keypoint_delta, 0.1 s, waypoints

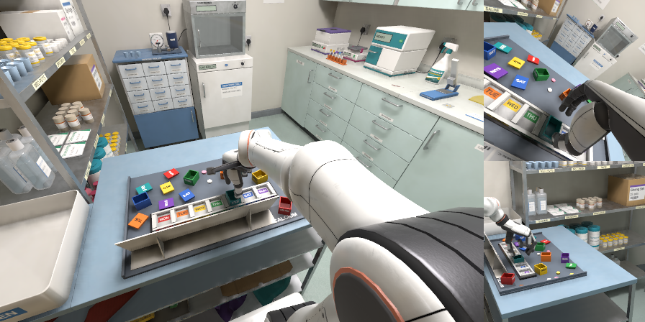R -27 553 531, 0 100 0, -32 0 95, 54, tips 21 29 177, 34 104 178, 9 104 178, -14 57 94, -30 56 84. Base. Camera 632, 0 63 77, 100 0 0

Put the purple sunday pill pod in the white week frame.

R490490590488500493512500507t500499500i500500500m500499500r500500501l500501499 B500500500
